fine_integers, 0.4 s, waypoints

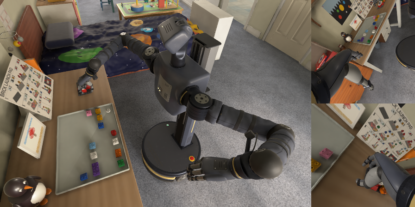R 495 -396 85, 0 -1 -100, 99 -15 0, 31, tips 15 15 124, 15 78 125, 6 43 74, -10 40 66, -22 39 59. L 222 470 284, 0 0 -100, -71 70 0, 96, tips 15 12 123, 21 -106 124, 4 -106 125, -13 -107 122, -28 -104 102. Base. Camera 499 571 902, -33 -58 -74, -88 48 2
49480,-39566,8459,23818,20401,-148,3080,1539,1490,12421,1518,7802,12515,640,4338,7432,-994,4038,6595,-2157,3933,5939,22219,47017,28434,-12075,28999,-56,9600,1512,1201,12308,2106,-10567,12423,400,-10622,12529,-1251,-10688,12155,-2812,-10440,10220,0,0,0

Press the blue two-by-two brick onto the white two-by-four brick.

49397,-24436,8490,24171,20005,-70,3004,1550,1499,12423,1513,7820,12516,641,4339,7444,-995,4045,6556,-2127,3928,5875,22241,47024,28414,-12072,28996,-62,9600,1512,1198,12309,2106,-10567,12423,400,-10622,12529,-1251,-10688,12155,-2812,-10440,10220,0,-1,-1
